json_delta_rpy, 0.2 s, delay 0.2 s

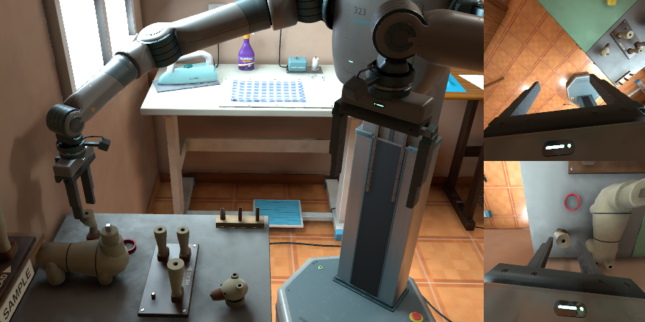R 710 -504 122, 0 0 -100, 87 49 0, 58. L 596 231 458, 0 0 -100, 0 -100 0, 128. Base. Camera 1258 498 920, -66 -54 -52, -64 77 0

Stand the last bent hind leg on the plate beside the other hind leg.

{"right": {"position": {"x": 0.5, "y": 0.7, "z": -5.1}}}
